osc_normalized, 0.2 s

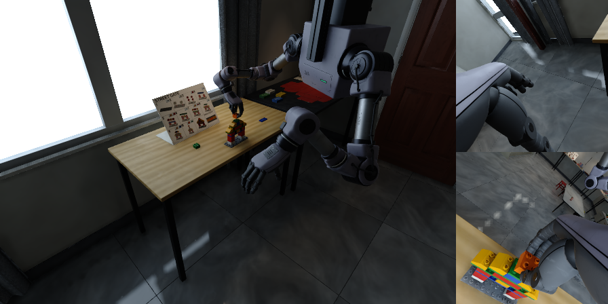R 310 -374 187, 0 0 -100, -50 86 0, 25, tips 14 28 124, 22 67 125, 5 67 125, -12 42 56, -28 39 51. L 460 340 288, 0 0 -100, -100 0 0, 96, tips 15 12 123, 26 -105 124, 5 -106 125, -16 -106 122, -40 -102 103. Base. Camera 725 876 789, -23 -80 -55, -96 29 -1

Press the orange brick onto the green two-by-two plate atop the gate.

[-0.004, 0.005, -0.026, 0.007, 0.011, -0.013, 0.79, 0.000, 0.000, 0.000, 0.000, 0.000, 0.000, 0.000, 0.000, 0.000, 0.000, 0.000, 0.000, 0.000, 0.000, 0.000, 0.000, 0.000, 0.000, 0.000, 0.000, 0.000, -1.00, 0.000, 0.000, 0.000, 0.000, 0.000, 0.000, 0.000, 0.000, 0.000, 0.000, 0.000, 0.000, 0.000, 0.000, 0.000, 0.000, 0.000, 0.000]
